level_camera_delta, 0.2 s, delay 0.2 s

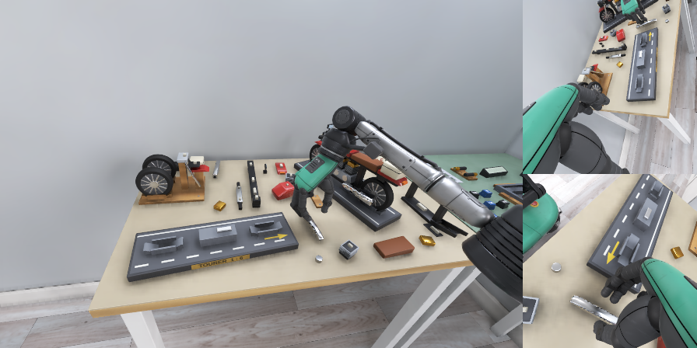R 158 367 417, 26 96 -7, -93 23 -29, 31, tips 15 24 124, 24 70 125, 6 70 125, -10 40 66, -21 39 60. L -375 131 164, 1 100 0, -65 0 -76, 96, tips 15 12 123, 21 -106 124, 4 -106 125, -13 -107 122, -28 -104 102. Base. Camera 424, 4 54 84, 100 -7 0

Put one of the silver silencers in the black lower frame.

R500536500500498501501t500500500i500500500m500500500r500500500l500500500 L500500500
